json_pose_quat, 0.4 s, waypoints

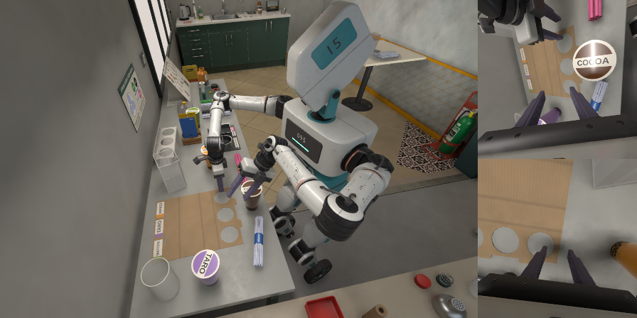R 436 -196 39, 0 0 -100, -26 -97 0, 53. L 434 10 185, 53 -14 -84, -81 22 -54, 64. Base. Camera 644 498 862, -31 -67 -68, -89 46 -5
{"right": {"position": [0.436, -0.196, 0.039], "rotation": [0.001, -0.992, 0.129, 0.001], "gripper": 0.053}, "left": {"position": [0.434, 0.010, 0.185], "rotation": [0.175, -0.583, 0.761, -0.223], "gripper": 0.064}, "base": [0.000, 0.000, 0.000]}

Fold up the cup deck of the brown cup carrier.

{"right": {"position": [0.436, -0.196, 0.040]}, "left": {"position": [0.434, 0.010, 0.176], "rotation": [0.172, -0.583, 0.762, -0.226]}}
